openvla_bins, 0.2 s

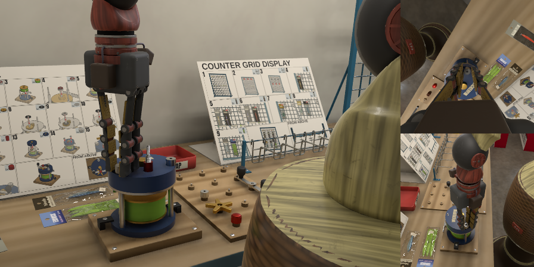R -134 44 672, -2 96 27, -92 -13 36, 22. Camera 385, 2 -96 -28

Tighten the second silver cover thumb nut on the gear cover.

128 128 128 130 46 106 18
